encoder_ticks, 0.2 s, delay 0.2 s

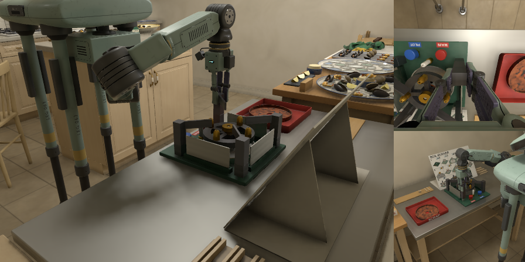R joints 42 108 -60 121 -58 104 -96, 538 139 139, 0 0 -100, -6 100 0, 26. Torso joints 553. Base. Camera 1114 -643 445, -60 70 -40, 76 64 -2
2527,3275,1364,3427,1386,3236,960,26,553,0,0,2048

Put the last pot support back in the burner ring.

2528,3268,1355,3438,1376,3229,963,15,553,0,0,2048
